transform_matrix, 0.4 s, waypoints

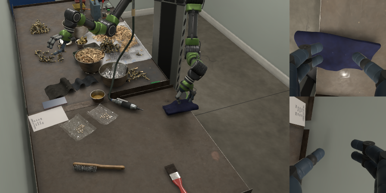R 827 -408 355, 89 -22 -39, 38 -9 92, 45, tips 0 -32 145, 12 31 146, -12 31 146. L 637 376 92, 0 0 -100, 76 -66 0, 51, tips 0 34 145, 12 -34 147, -12 -33 146. Camera 2031 684 1286, -71 -29 -64, -40 92 2
right matrix: 0.242 0.382 0.892 0.827 0.970 -0.092 -0.224 -0.408 -0.004 0.920 -0.393 0.355; gripper: 0.045; thumb: 0.000 -0.032 0.145; index: 0.012 0.031 0.146; middle: -0.012 0.031 0.146
left matrix: 0.655 0.756 0.001 0.637 0.756 -0.655 -0.001 0.376 0.000 0.001 -1.000 0.092; gripper: 0.051; thumb: 0.000 0.034 0.145; index: 0.012 -0.034 0.147; middle: -0.012 -0.033 0.146

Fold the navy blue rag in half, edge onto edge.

right matrix: 0.242 0.382 0.892 0.827 0.970 -0.092 -0.224 -0.408 -0.003 0.920 -0.393 0.356; gripper: 0.046; index: 0.012 0.031 0.147; middle: -0.012 0.031 0.147
left matrix: 0.655 0.755 0.001 0.637 0.755 -0.655 -0.001 0.375 0.000 0.001 -1.000 0.057; index: 0.012 -0.033 0.147; middle: -0.012 -0.034 0.147
